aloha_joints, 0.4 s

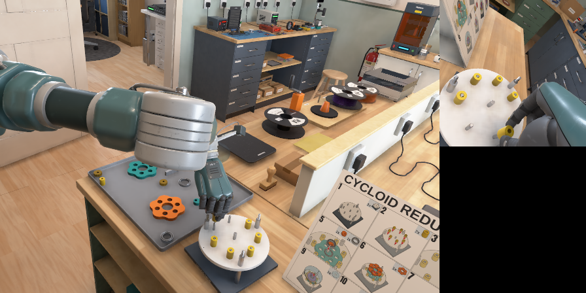R joints 107 68 -129 113 -110 100 -25, 408 -399 126, 0 -1 -100, -33 -94 1, 4, tips 15 33 124, 16 57 126, 7 45 63, -10 43 56, -22 42 51. Torso joints 774. Base. Camera -46 -775 659, 65 56 -51, 70 -70 12
[1.860, 1.190, -2.247, 1.966, -1.925, 1.742, -0.437, 0.04, 0.015, 0.033, 0.124, 0.016, 0.057, 0.126, 0.007, 0.045, 0.063, -0.010, 0.043, 0.056, -0.022, 0.042, 0.051, 0.774, 0.000, 0.000, 0.000]

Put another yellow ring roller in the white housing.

[1.848, 1.175, -2.251, 1.954, -1.921, 1.745, -0.436, 0.00, 0.018, 0.047, 0.120, 0.019, 0.042, 0.120, 0.007, 0.045, 0.063, -0.010, 0.042, 0.056, -0.021, 0.042, 0.051, 0.774, 0.000, 0.000, 0.000]
